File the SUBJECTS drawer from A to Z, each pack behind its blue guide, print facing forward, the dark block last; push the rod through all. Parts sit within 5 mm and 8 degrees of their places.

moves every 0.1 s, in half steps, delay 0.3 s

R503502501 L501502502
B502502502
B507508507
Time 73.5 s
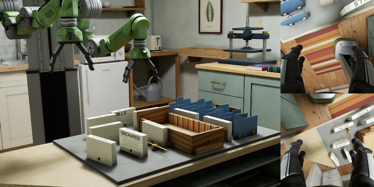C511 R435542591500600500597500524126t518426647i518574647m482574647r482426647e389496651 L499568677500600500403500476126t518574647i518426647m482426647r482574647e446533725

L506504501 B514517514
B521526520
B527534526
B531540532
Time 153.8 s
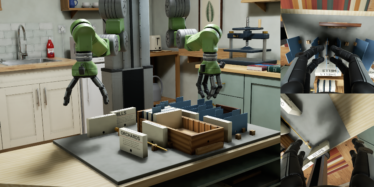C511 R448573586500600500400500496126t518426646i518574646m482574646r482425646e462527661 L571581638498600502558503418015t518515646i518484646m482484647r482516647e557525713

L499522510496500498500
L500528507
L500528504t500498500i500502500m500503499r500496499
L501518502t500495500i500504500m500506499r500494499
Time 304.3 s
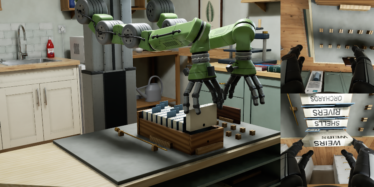C511 R552574552508599488582500557120t518432646i518568646m482549649r482450650e495516619 L595577594500600499442501581126t518574647i518426646m482426646r482574646e560518664

R494500509500502500500
R492502510
R493506511499500503500
R495512508
R496518505
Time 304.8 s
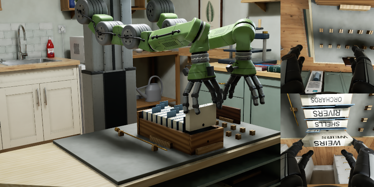C511 R552574553508599488582500557120t518432646i518568646m482549649r482450650e495517619 L595577594500600499442501581126t518574647i518426646m482426646r482574646e560518664

R498518504
R498514504
hold
R498502504
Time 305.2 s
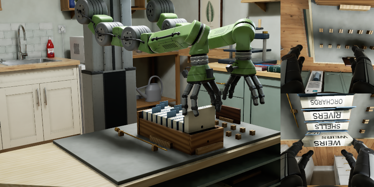C511 R551577554507599488582501557121t518432646i518568646m482549649r482450650e495519620 L595577594500600499442501581126t518574647i518426646m482426646r482574646e560518664

hold
hold
hold
R498504504
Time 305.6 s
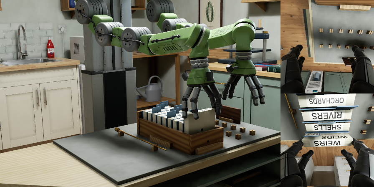C511 R551579554507599488582501557121t518432646i518568646m482549649r482450650e495519620 L595577594500600499442501581126t518574647i518426646m482426646r482574646e560518664

R498510504
R498520504
R498528504
R496532505
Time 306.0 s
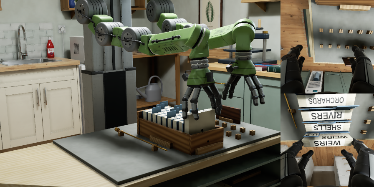C511 R551580554507599488582501557121t518432646i518568646m482549649r482450650e495520620 L595577594500600499442501581126t518574647i518426646m482426646r482574646e560518664

R498528504t500509502i500486503
R497520502t500503501i500495501
R497508502t500499500i500501500m500501500r500499500
Rt500499500i500501500m500502500r500498500
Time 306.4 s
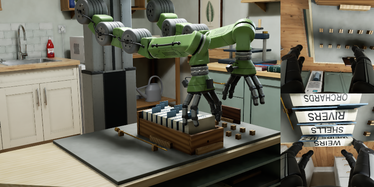C511 R551587554507599488582501557121t518432646i518568646m482549649r482450650e495522620 L595577594500600499442501581126t518574647i518426646m482426646r482574646e560518664

Rt500498500i500501500m500503500r500497500
Rt500498500i500501501m500503501r500497501
Rt500496499i500504500m500509500r500491500
Rt500496500i500503501m500518499r500484499
Rm500518498r500484498
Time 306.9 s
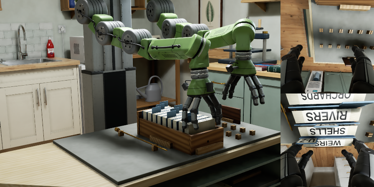C511 R551588554507599488582501557126t518429646i518571646m482551650r482448650e495522620 L595577594500600499442501581126t518574647i518426646m482426646r482574646e560518664

R498496504t500499501m500513497r500488497
R498490504t500501501m500506498r500493498
R498474504r500496498
R496460505m500502499
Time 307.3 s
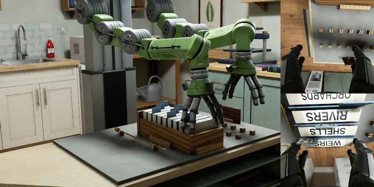C511 R551588554507599488582501557126t518425646i518575646m482569649r482432649e495522620 L595577594500600499442501581126t518574647i518426646m482426646r482574646e560518664

R498456504
R498462504
R498478504r500499500
hold
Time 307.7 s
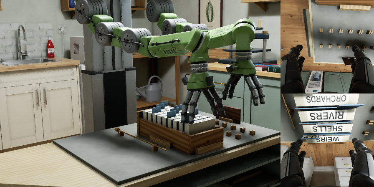C511 R551581554507599488582501557126t518426647i518574647m482573647r482427647e495521620 L595577594500600499442501581126t518574647i518426646m482426646r482574646e560518664

hold
hold
hold
B500498500
B500491500
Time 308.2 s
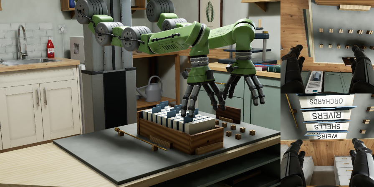C511 R551577554507599488582501557126t518426647i518574647m482574647r482426647e495519620 L595577594500600499442501581126t518574647i518426646m482426646r482574646e560518664

R495500503 B500480500
B500469500
R488502496 B500461499
B500453499
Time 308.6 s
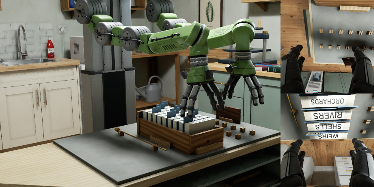C511 R549577553507599488582502557126t518426647i518574647m482574647r482426647e492519618 L593577592500600499442501581126t518574647i518426646m482426646r482574646e556518662

B499447499
B499443500
B500441499
B500440499
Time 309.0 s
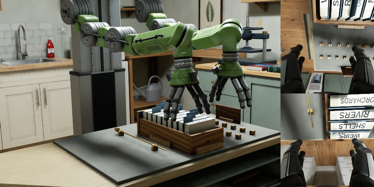C511 R534577542507599488583501556126t518426647i518574647m482574647r482426647e480519609 L578577582500600499442501582126t518574647i518426646m482426646r482574646e545518654

B500440499
B500443499
R516498514498500501500 B500448500
R514496515 B500455500
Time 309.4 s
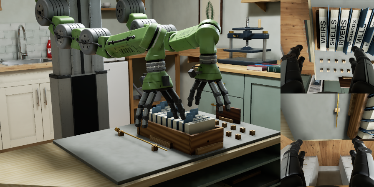C511 R510578526508599488583500556126t518426647i518574647m482574647r482426647e459519595 L554577566501600499442501582126t518574647i518426646m482426646r482574646e524518639

B500463500
B500472499
B499481499
L497500507 B500491499
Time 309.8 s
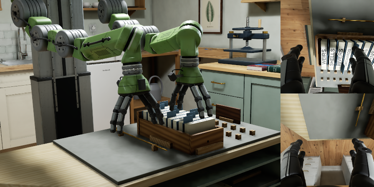C511 R494577515507599488583501556126t518426647i518574647m482574647r482426647e441519583 L538577554500600499442501582126t518574647i518426646m482426646r482574646e506519627

hold
hold
L504502510
hold
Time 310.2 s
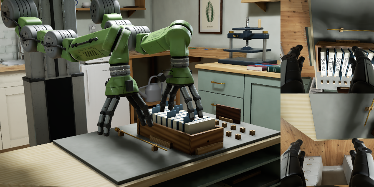C511 R487577510508599488583500556126t518426647i518574647m482574647r482426647e434519578 L531577550501600499443501582126t518574647i518426646m482426646r482574646e499519622

hold
hold
hold
hold
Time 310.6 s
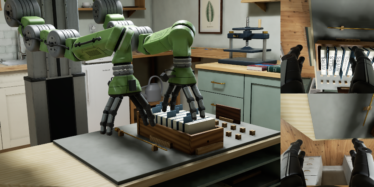C511 R488577511507599488583501556126t518426647i518574647m482574647r482426647e434519578 L533577551500600499442501582126t518574647i518426646m482426646r482574646e499519622

hold
R500500504 L500500507t500501499i500499500m500499500r500501500
Lt500507496i500493497m500493497r500507497
Lt500516490i500483491m500483491r500517491
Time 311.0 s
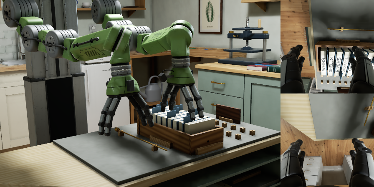C511 R488577511507599488583501556126t518426647i518574647m482574647r482426647e434519578 L532577550500600499443501582126t518574647i518426646m482426646r482574646e499519622

Lt500522484i500477485m500476485r500523485
Lt500520484i500479485m500479485r500521485
Lt500512490m500487490
hold
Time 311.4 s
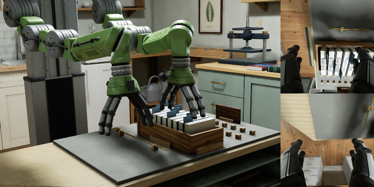C511 R488577511507599488583501556126t518426647i518574647m482574647r482426647e434519578 L532577550500600499443501582126t518585640i518415641m482415641r482585641e499519622

Lt500501499
hold
Rt500505500i500495500m500496500r500505500 L499498506
Rt500510500i500489500m500490500r500510500 L500490507
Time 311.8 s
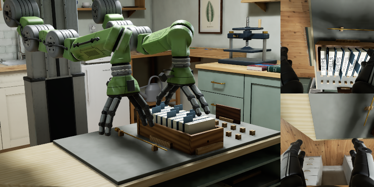C511 R488577511507599488583501556126t518426647i518574647m482574647r482426647e434519578 L532577550500600499443501582126t518601627i518399629m482399629r482600630e499519622

Rt500512500i500489500m500488500r500511500 L502482511t500495504i500505503m500505503r500495503
Rt500510500i500490500m500489500r500511500 L510480520t500490508i500511507m500511507r500489507
Rt500507500i500490500m500489500r500511500 L519484535501500497500t500488510i500513509m500513509r500487509
Rt500505500i500490500m500489500r500511500 L535498556502500496500t500488510i500512508m500512508r500488508
Rt500505500i500490500m500489500r500511500 L549514580502500496500t500489508i500509506m500510506
